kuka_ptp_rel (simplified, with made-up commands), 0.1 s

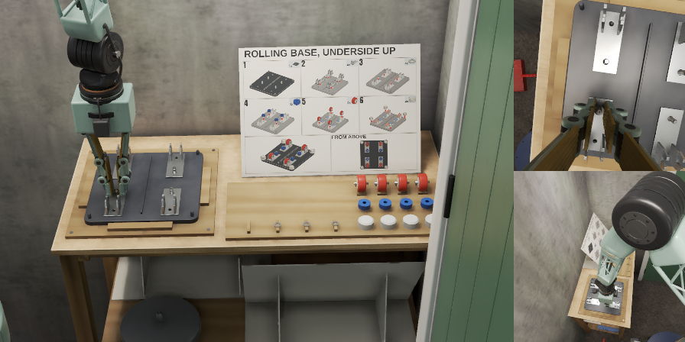R joints 23 40 128 1 11 -25, 576 -230 51, 1 0 -100, 1 -100 0, 15. Torso joints 145. Base. Camera -916 -568 1145, 81 1 -58, 0 -100 -2

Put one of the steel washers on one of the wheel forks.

GRIP(12.0)
